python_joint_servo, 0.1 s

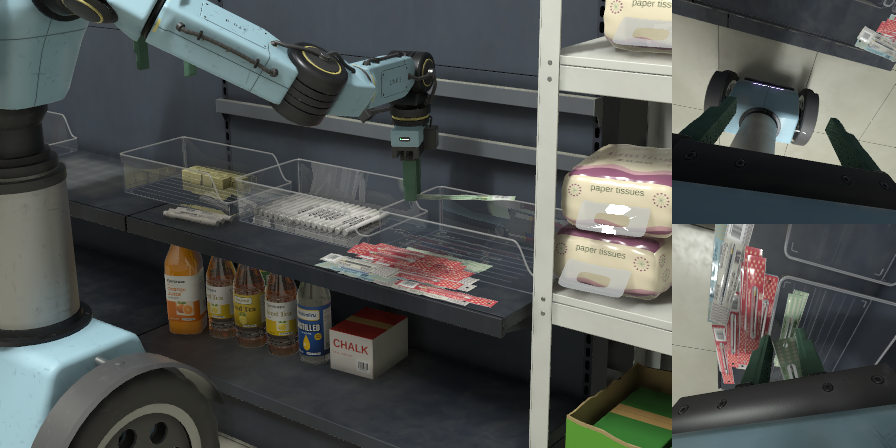R joints 48 38 -45 62 55 -86 76, 533 -385 131, 3 0 -100, 90 44 2, 29. L joints 88 6 -83 112 91 -97 107, 288 -50 355, 0 0 -100, 0 -100 0, 110. Torso joints 34. Camera -956 -1504 678, 72 62 -31, 65 -76 -3
right.servo_j([0.836, 0.667, -0.793, 1.084, 0.954, -1.496, 1.322])
right.gripper.move(0.029)
left.servo_j([1.542, 0.098, -1.450, 1.960, 1.589, -1.691, 1.861])
left.gripper.move(0.110)
torso.move(0.034)

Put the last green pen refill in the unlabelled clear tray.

right.servo_j([0.843, 0.579, -0.763, 1.014, 0.881, -1.489, 1.633])
right.gripper.move(0.021)
